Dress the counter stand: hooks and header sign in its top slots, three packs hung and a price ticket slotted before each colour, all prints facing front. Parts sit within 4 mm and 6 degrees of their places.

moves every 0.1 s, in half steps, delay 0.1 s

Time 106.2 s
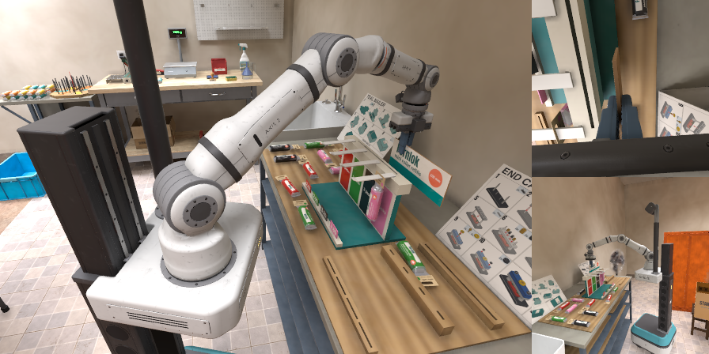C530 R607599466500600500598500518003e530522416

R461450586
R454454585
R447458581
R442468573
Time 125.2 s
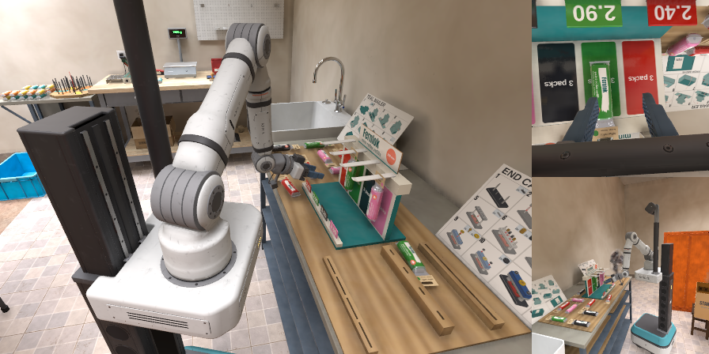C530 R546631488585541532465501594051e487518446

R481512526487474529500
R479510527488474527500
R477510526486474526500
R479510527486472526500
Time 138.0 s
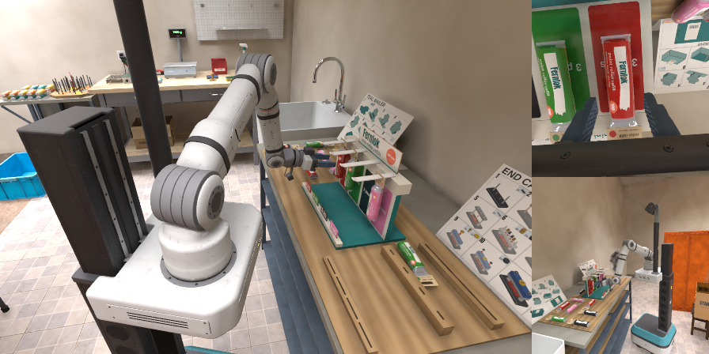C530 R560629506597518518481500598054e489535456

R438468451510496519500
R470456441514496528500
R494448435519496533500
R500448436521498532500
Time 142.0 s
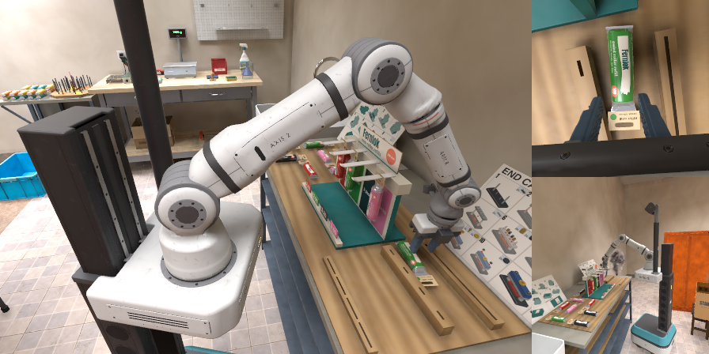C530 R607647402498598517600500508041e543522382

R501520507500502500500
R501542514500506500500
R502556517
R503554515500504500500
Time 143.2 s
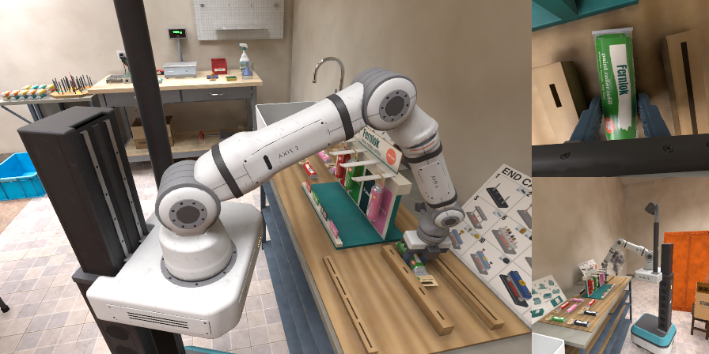C530 R607665407499598517600500504041e550535386

R498500499500500500496
hold
hold
R500498500500500500496
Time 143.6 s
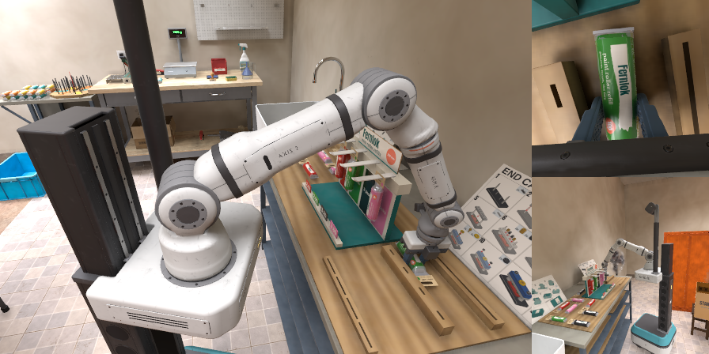C530 R607665407499598518600500504038e550535386

hold
R500500500500500500496
R500500500
R500500500500500500506
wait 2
R500476500
R498448499
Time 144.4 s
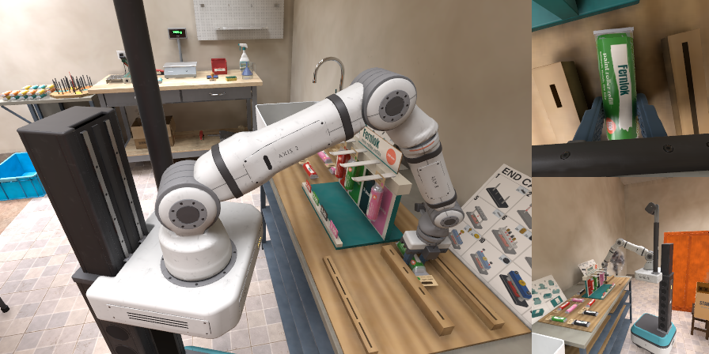C530 R607665407499598517600500504036e550535386

R494422499500496496500
R488410498499492493500
R477402497499486488500
R465400493498480483500
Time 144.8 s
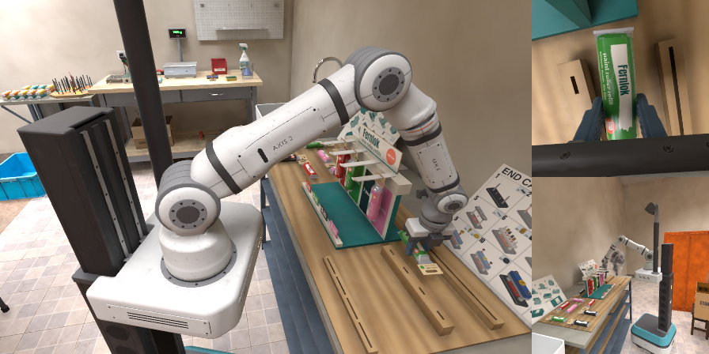C530 R606651407502598517600497507036e544523385

R459400492497474476500
R457402491496472473500
R459406492496474473500
R461408493496476473500
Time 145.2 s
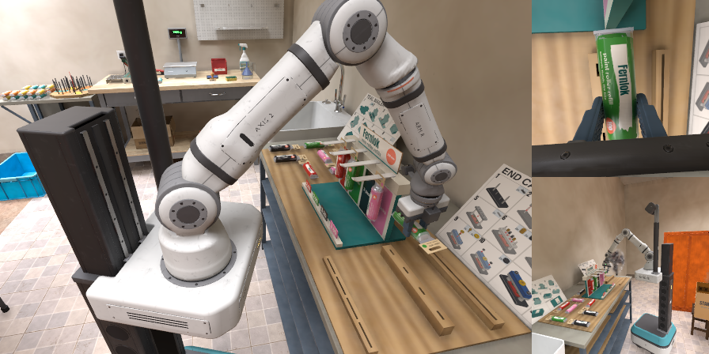C530 R598630405515597517595481524036e528504383

R461410493495476472500
R463414494493476471500
R463420501494476469500
R462428511494478469500
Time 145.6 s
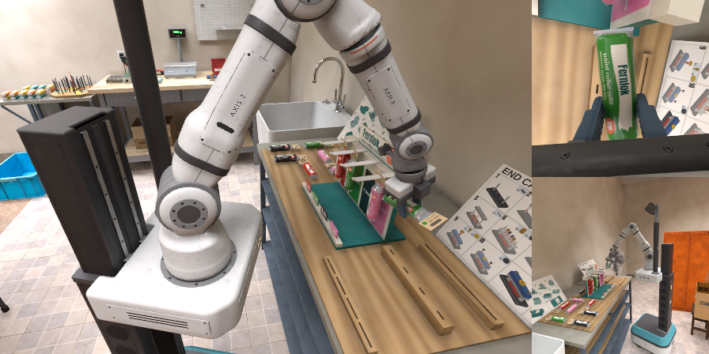C530 R590611404532593517584464541036e508489380

R456438526495480468500
R453450541495480468500
R451464558495480468500
R450474575495480468500
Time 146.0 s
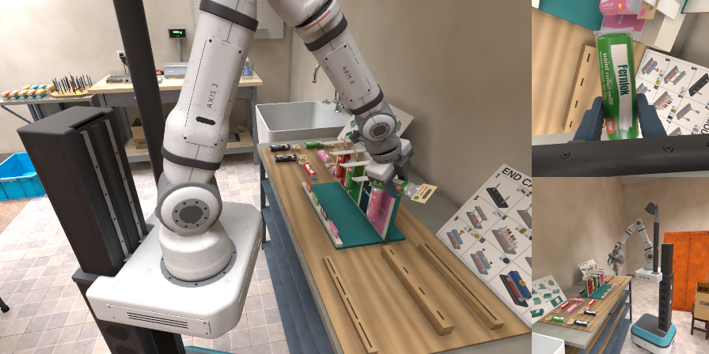C530 R581598409550584520566448555036e490481378

R445484589495482468500
R443490594492482468500
R443490594488482468500
R445492593487482470500
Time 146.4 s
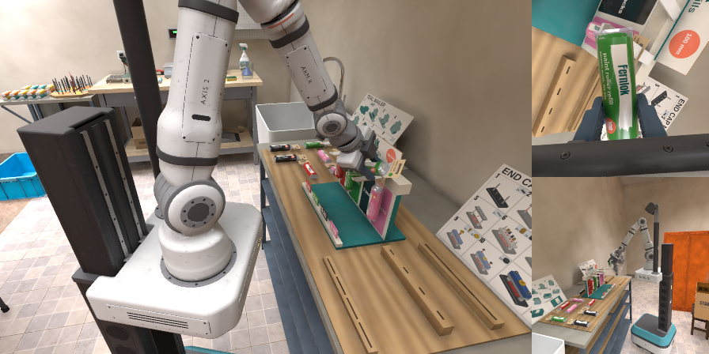C530 R570594426566571524544438565036e481479382

R447494590484484471500
R450498584482484470500
R454508577479486471500
R459518571476486473500
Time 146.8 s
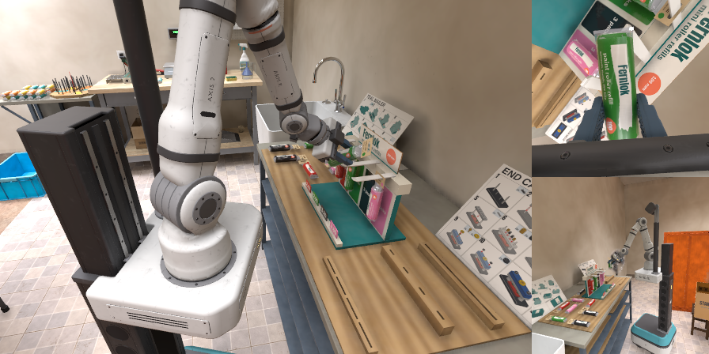C530 R559593445577558524522440577036e479481391

R468528567473488474500
R474536561472490476500
R479546552472490476500
R483554548471490478500
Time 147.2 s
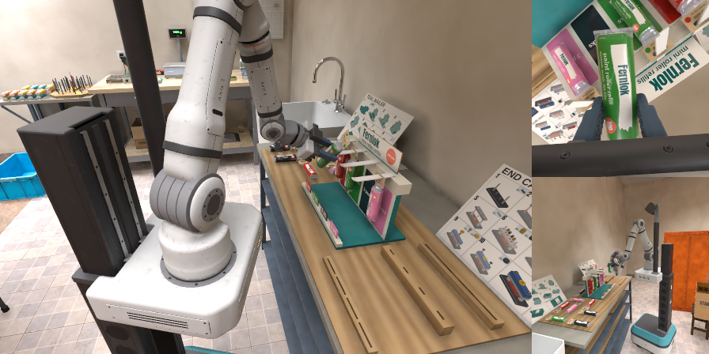C530 R551598459586547521504453588036e481487409

R487560545471490478500
R489564546471490478500
R490566544472490476500
R490566544473492474500
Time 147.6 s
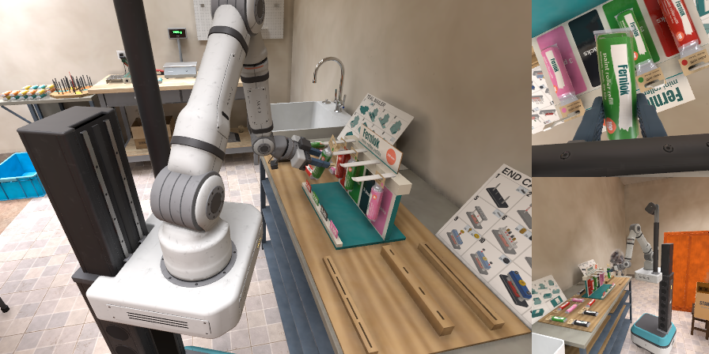C530 R548611469591537518491474596036e484501430

R493566546474492472500
R500562546478492474500
R517546536485494481500
R531528523492498489500
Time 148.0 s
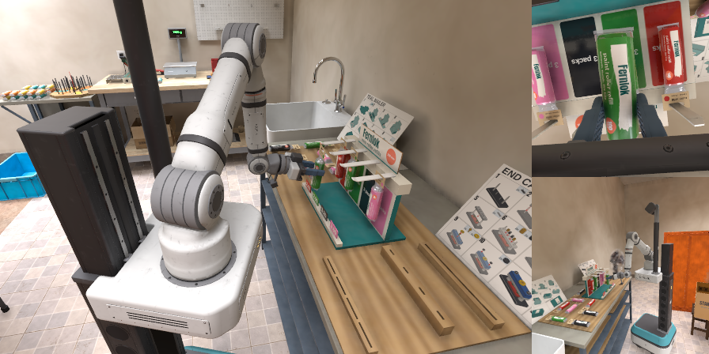C530 R547625479596522518483495598036e484521449

R527512510
R510504503498500499500
hold
hold
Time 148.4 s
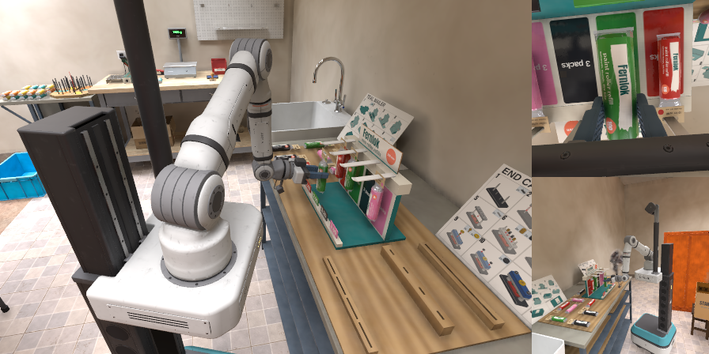C530 R552629482597518518482500598036e488527452

R508500502
R516500504
R522500505
R523500503
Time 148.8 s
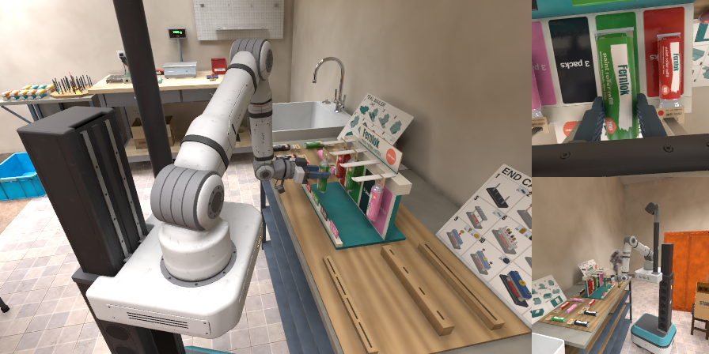C530 R553629482597518518482500598036e489527451

R521504502
R517506502
R516506504
R518504505
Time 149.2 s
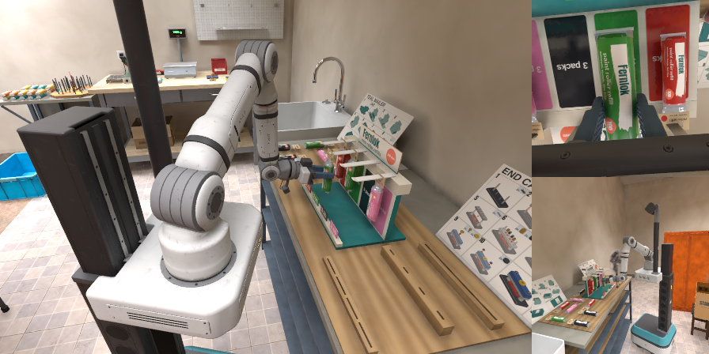C530 R558629483597518518482500598036e492528451

R525502504
R533500506
R539498507
R539498507
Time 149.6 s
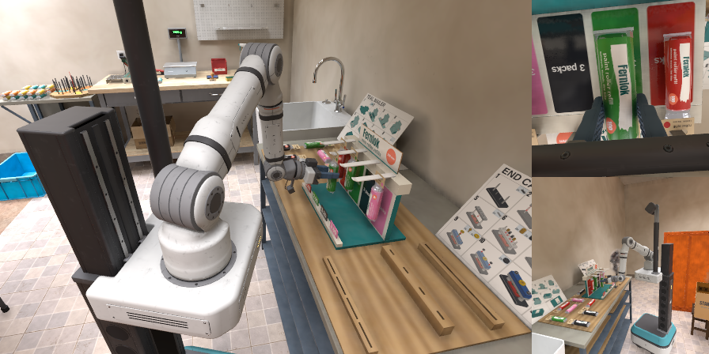C530 R563630484597518518482500598036e495530450

R534498505
R523500503
R512500502
R505502503
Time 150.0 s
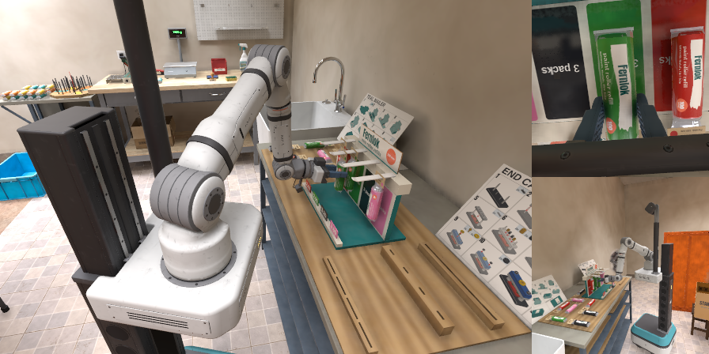C530 R570630485597518518482500598036e500531449

hold
R500500500
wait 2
R500500500500500500518
hold
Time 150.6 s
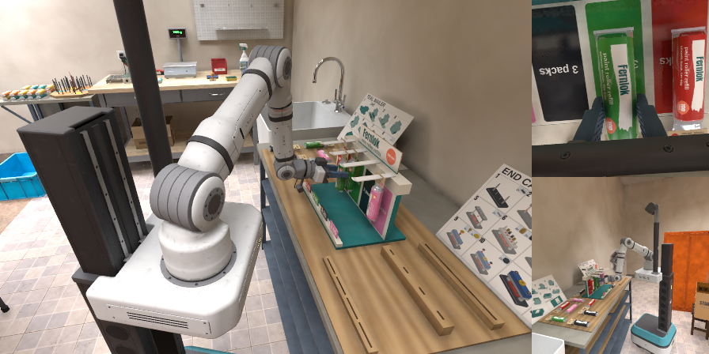C530 R571630486597518518482500598036e500531449

hold
hold
hold
hold
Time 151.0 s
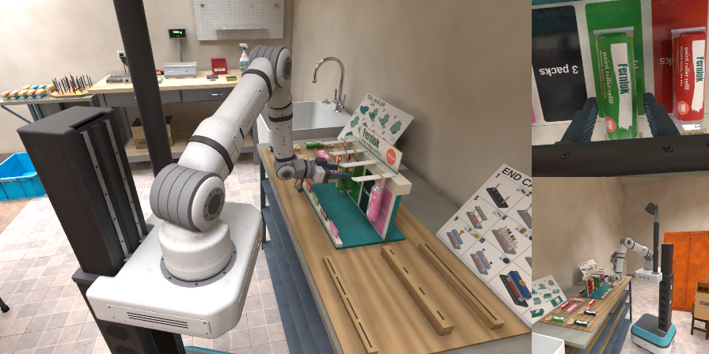C530 R571630486597518518482500598054e500531449

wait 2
R476498494
R449496489
R421494482
R410494472499500502500
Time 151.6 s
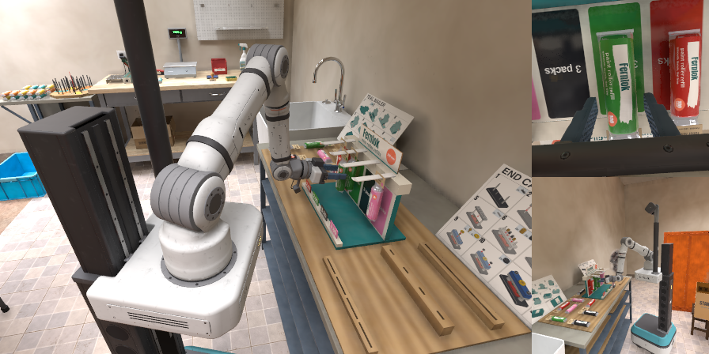C530 R566630485597518518482500598054e497530450

R435494444494500515500
R470492416492500527500
R504494395493502535500
R520494391494504537500
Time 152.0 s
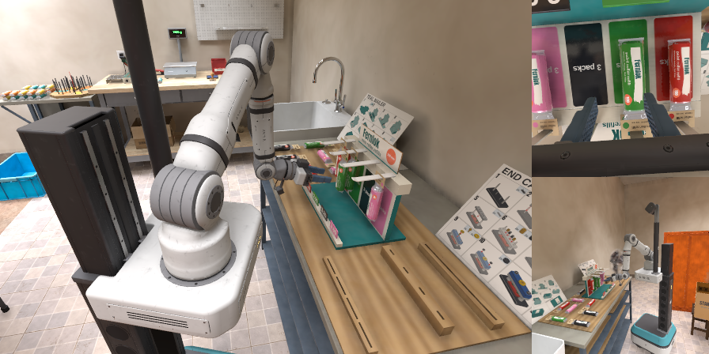C530 R552628474594528518481501598054e490520447

R527494392494508536500
R527492390497510535500
R527492392500512534500
R525490391503514533500
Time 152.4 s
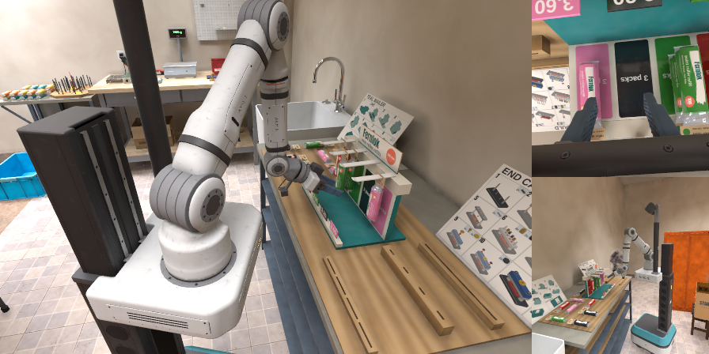C530 R557627451585552512485500599054e497505429

R525490391504514531500
R525490391505516528500
R524490392508518527500
R520488395508516527500
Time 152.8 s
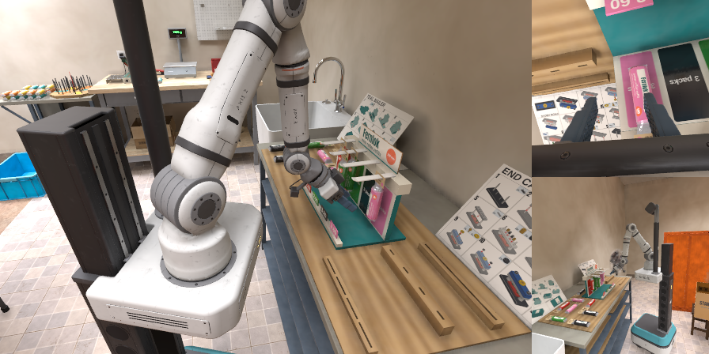C530 R562625428572569507496495600054e502494408

R512484393509514530500
R506480392509514530500
R493476394508510532500
R483474397508506532500
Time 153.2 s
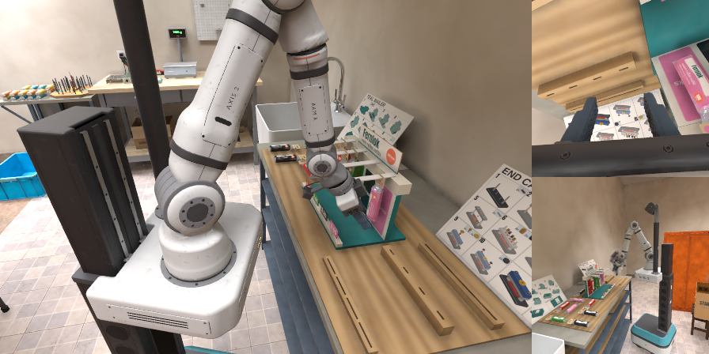C530 R565622405556583505509488599054e501487388

R474468397506506531500
R468466399505506528500
R466464402503508524500
R465464401502510522500
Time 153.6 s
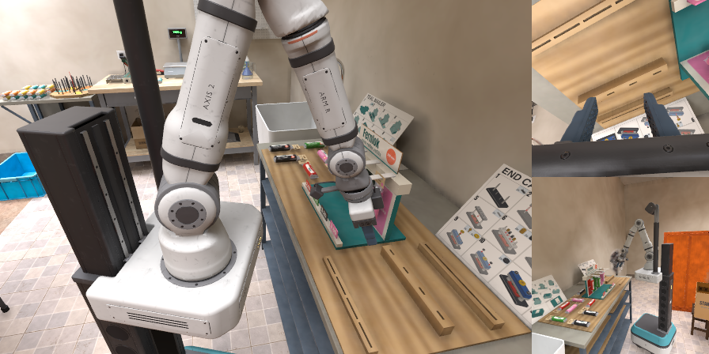C530 R560615384537593508516486598054e490481373

R463462400499512518500
R462458402499514515500
R461458404499514515500
R461458404498514517500
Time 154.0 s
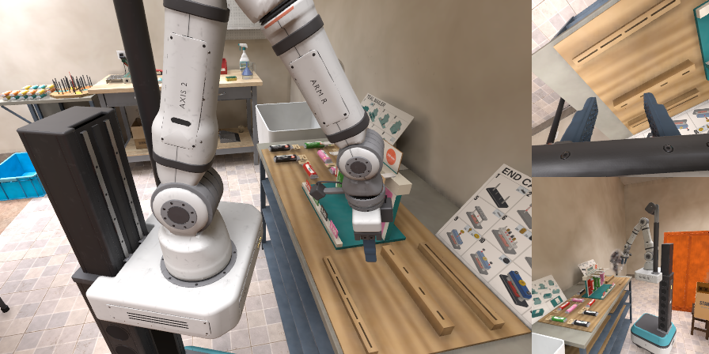C530 R552606363525597506526487596054e478478367

R463458405497514519500
R463456405495516518500
R463456405494516520500
R465458409496514520500
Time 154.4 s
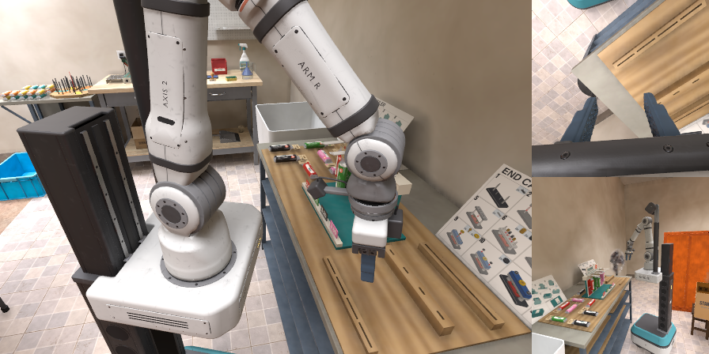C530 R543597342513599503537492593054e470477365

R472466426498510517500
R481476447498508512500
R492488473496504507500
hold
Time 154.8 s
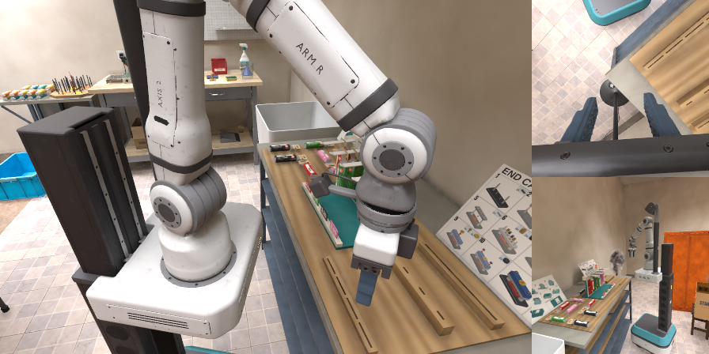C530 R536590326501600501545498589054e469477364

hold
R502500501
R500500500
B499500496
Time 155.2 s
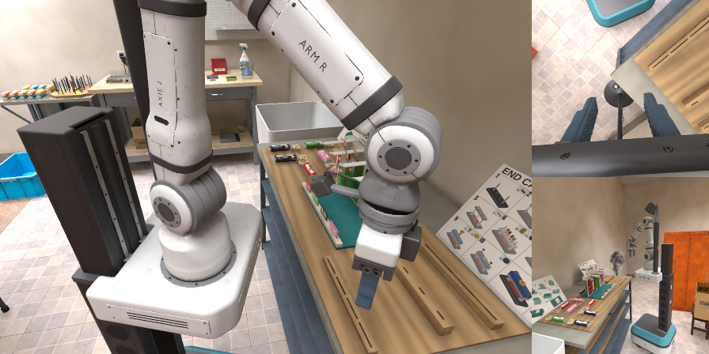C530 R536589325500600500545500589054e470477364

B498500488
B497500477
R498500499 B495500465
B493500453
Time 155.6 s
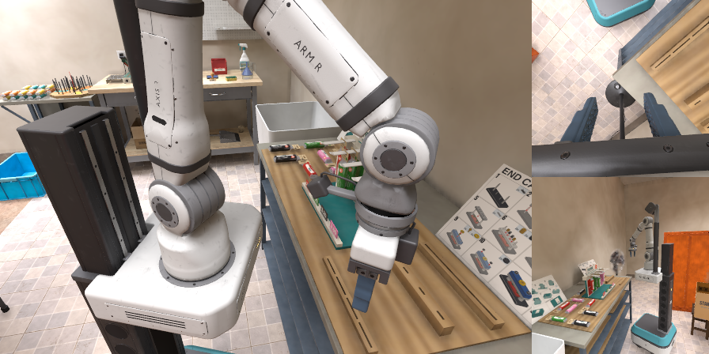C530 R534589323500600500548500588054e469477363

B491500442
B491500431
R501500498 B490500420
R499500497 B489500411
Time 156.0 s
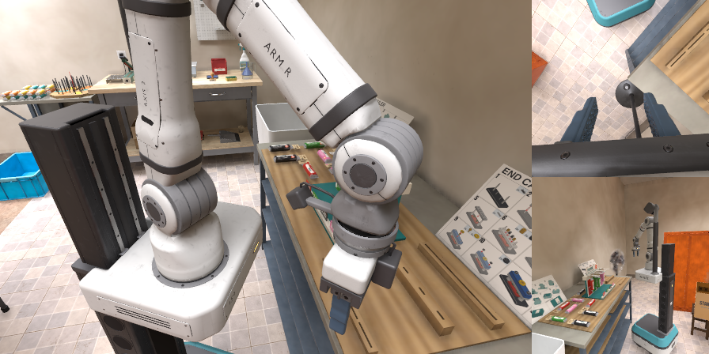C530 R524589315500600500557500582054e464477362

B487500402
B487500396
B486499388
B485500382
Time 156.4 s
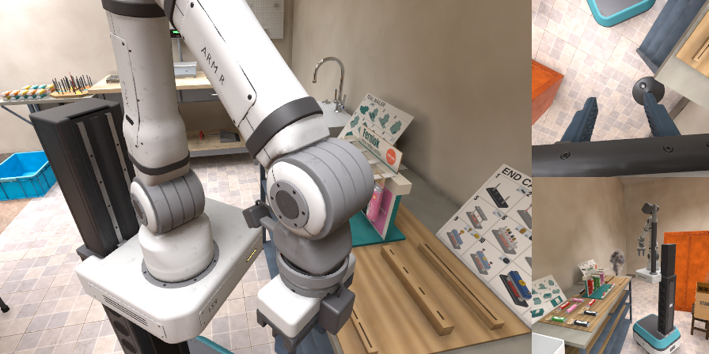C530 R507589302500600500572500570054e458477360

R500500500500502500500 B485500376
B486498373
B486499370
R500502496 B483502372
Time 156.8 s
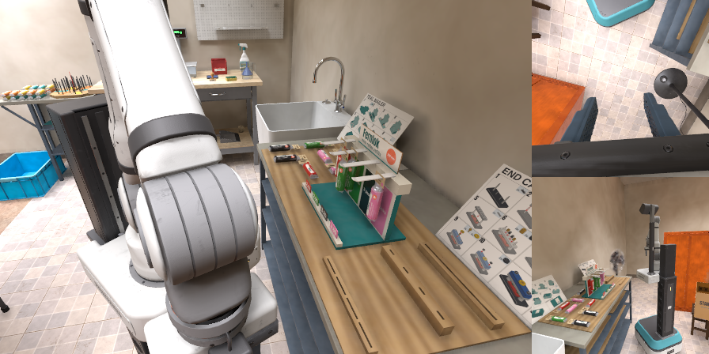C530 R483590290500600500587500550054e449477359

B484500376
B488495385
B486498388
B484502394
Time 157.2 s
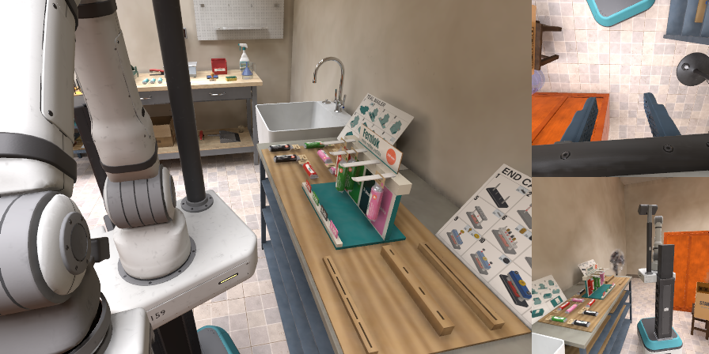C530 R455590284500600500597500526054e440477360

B487496404
B489494410
B487498418
B489497424
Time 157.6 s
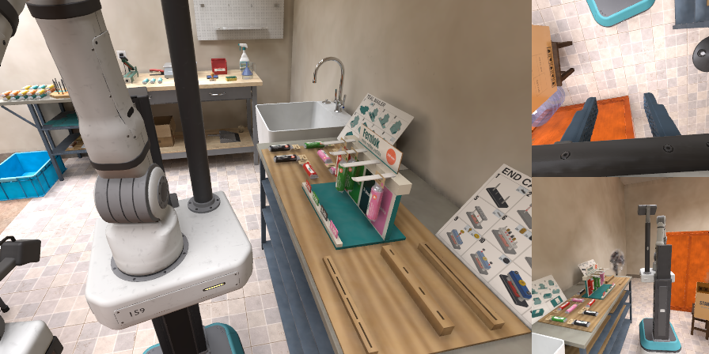C530 R433590286500600501600500506054e433477363

R506496506 B493493437
B493495446
B493496458
R508496511500498500500 B496495470
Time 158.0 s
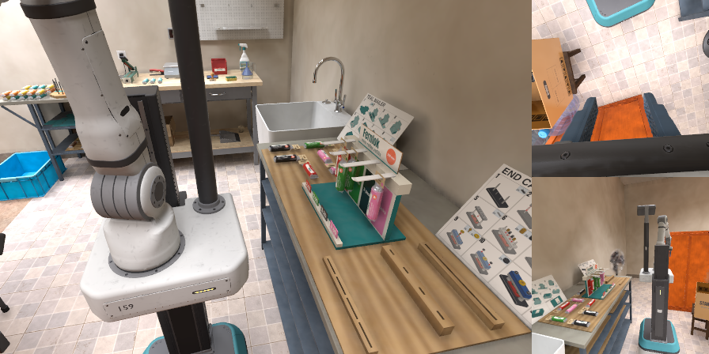C530 R420590289500600500600500494054e430477365

B497494480
B495495488
R505498503 B492495491
B488495492
